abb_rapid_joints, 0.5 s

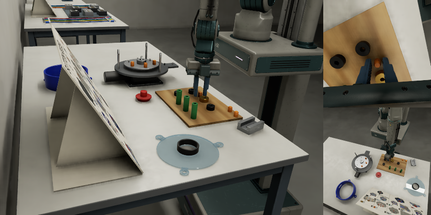R joints -33 42 -1 139 -30 -1 -17, 324 168 24, 0 0 -100, -98 19 0, 22. Torso joints 611. Base. Camera 724 1112 431, -24 -87 -42, -97 25 4
MoveAbsJ [-33.1,42.1,-0.7,138.9,-29.7,-0.9,-16.5], vmax, fine, tool0;
g_MoveTo 22.2;
Set_torso [611.3];
Set_base [0.0,0.0,0.0];

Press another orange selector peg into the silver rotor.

MoveAbsJ [-29.7,38.0,2.0,140.1,-30.5,2.4,-17.4], vmax, fine, tool0;
g_MoveTo 0.0;
